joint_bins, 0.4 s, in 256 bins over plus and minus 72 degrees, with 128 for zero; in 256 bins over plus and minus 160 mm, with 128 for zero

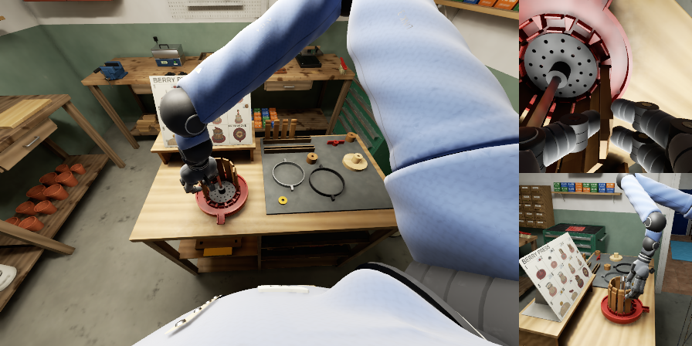R joints 112 9 -109 131 -64 -15 96, 553 129 1017, 32 20 -93, -42 91 5, 8, tips 0 -15 176, 15 15 178, -15 15 178. Torso joints 729. Base. Head -10 50. Camera 132 -17 1540, 63 -12 -77, -18 -98 0

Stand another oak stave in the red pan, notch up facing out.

128 128 128 128 128 128 128 37 128 119 129 128 137 129 128 135 129 128 128 128 128 128 128
